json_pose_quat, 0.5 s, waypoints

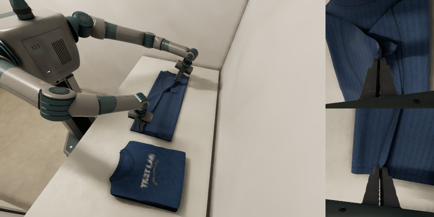R 599 76 30, -8 -2 -100, 95 29 -9, 4. L 553 599 53, -33 -10 -94, 90 27 -34, 3. Base. Camera 979 -296 839, -33 56 -76, 83 55 4
{"right": {"position": [0.599, 0.076, 0.030], "rotation": [0.027, -0.593, -0.804, 0.035], "gripper": 0.004}, "left": {"position": [0.553, 0.599, 0.053], "rotation": [0.103, -0.586, -0.792, 0.138], "gripper": 0.003}, "base": [0.000, 0.000, 0.000]}

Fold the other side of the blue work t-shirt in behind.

{"right": {"position": [0.599, 0.077, 0.029], "rotation": [0.024, -0.593, -0.804, 0.030], "gripper": 0.002}, "left": {"position": [0.554, 0.599, 0.051], "rotation": [0.103, -0.586, -0.792, 0.137], "gripper": 0.000}}
